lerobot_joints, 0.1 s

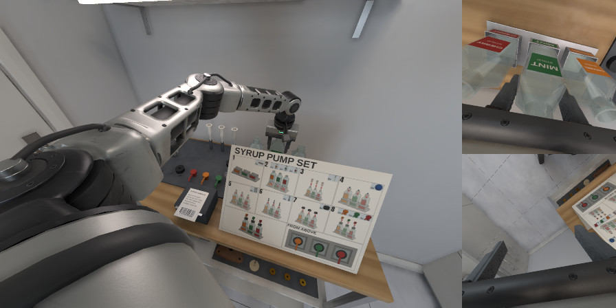R joints -18 131 40 103 -49 94 -144, 371 -283 432, 0 0 -100, 0 100 0, 110. L joints 92 31 -109 56 95 -70 48, 610 283 151, 14 6 -99, -40 92 0, 59. Torso joints 485. Base. Head 44 40. Camera 101 60 549, 55 54 -64, 70 -71 0
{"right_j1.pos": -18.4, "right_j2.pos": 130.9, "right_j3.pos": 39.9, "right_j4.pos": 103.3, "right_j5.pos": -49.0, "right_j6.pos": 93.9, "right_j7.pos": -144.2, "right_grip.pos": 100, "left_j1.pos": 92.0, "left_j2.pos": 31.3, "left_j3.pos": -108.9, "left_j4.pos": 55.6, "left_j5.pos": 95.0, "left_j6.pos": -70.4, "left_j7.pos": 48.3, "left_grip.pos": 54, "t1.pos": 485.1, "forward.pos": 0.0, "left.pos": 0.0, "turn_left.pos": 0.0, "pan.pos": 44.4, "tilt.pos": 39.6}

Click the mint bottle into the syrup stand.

{"right_j1.pos": -18.4, "right_j2.pos": 130.9, "right_j3.pos": 39.9, "right_j4.pos": 103.4, "right_j5.pos": -49.0, "right_j6.pos": 93.9, "right_j7.pos": -144.1, "right_grip.pos": 100, "left_j1.pos": 89.3, "left_j2.pos": 30.6, "left_j3.pos": -108.6, "left_j4.pos": 54.3, "left_j5.pos": 94.0, "left_j6.pos": -68.4, "left_j7.pos": 48.2, "left_grip.pos": 45, "t1.pos": 485.2, "forward.pos": 0.1, "left.pos": 0.0, "turn_left.pos": 0.0, "pan.pos": 44.3, "tilt.pos": 39.5}
